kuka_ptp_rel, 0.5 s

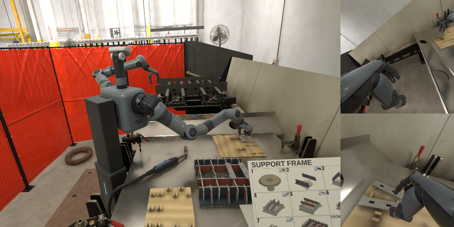R joints 31 29 7 65 11 -65 56, 696 -499 84, 25 25 -94, 57 -82 -7, 20, tips 17 21 123, 26 71 125, 6 44 75, -13 40 66. L joints 74 101 -45 126 103 -69 28, 514 240 425, 0 -1 -100, -92 39 0, 45, tips 17 -16 123, 26 -78 125, 6 -77 125, -15 -78 121. Torso joints 807. Base. Camera -541 -1021 714, 65 68 -34, 70 -71 -5

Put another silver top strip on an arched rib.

R: PTP_REL {A1 0.79, A2 -1.25, A3 -1.18, A4 -3.68, A5 -1.33, A6 3.18, A7 1.33}
